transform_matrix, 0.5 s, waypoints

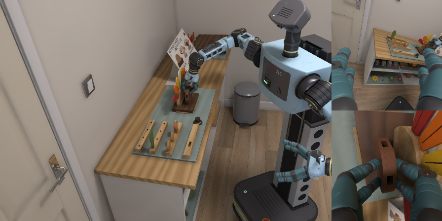R 353 -498 117, 22 -15 -96, 80 -54 26, 15, tips 19 -16 130, 19 16 131, -19 16 130, -19 -16 130. L 340 394 322, 63 -74 -23, -66 -67 34, 112, tips 19 66 131, 19 -66 131, -19 -66 131, -19 66 131. Base. Camera 902 1006 1125, -20 -79 -58, -94 32 -10
right matrix: 0.559 0.800 0.219 0.353 0.829 -0.539 -0.149 -0.498 -0.001 0.265 -0.964 0.117; gripper: 0.015; thumb: 0.019 -0.016 0.130; index: 0.019 0.016 0.131; middle: -0.019 0.016 0.130; ring: -0.019 -0.016 0.130
left matrix: 0.408 -0.659 0.631 0.340 0.067 -0.668 -0.741 0.394 0.910 0.344 -0.229 0.322; gripper: 0.112; thumb: 0.019 0.066 0.131; index: 0.019 -0.066 0.131; middle: -0.019 -0.066 0.131; ring: -0.019 0.066 0.131
base: 0.000 0.000 0.000

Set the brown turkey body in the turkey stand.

right matrix: 0.559 0.774 0.298 0.353 0.829 -0.522 -0.201 -0.498 0.000 0.360 -0.933 0.124; gripper: 0.025; thumb: 0.019 -0.020 0.130; index: 0.019 0.022 0.131; middle: -0.019 0.021 0.131; ring: -0.019 -0.020 0.130
left matrix: 0.409 -0.659 0.631 0.340 0.067 -0.668 -0.741 0.394 0.910 0.346 -0.229 0.322
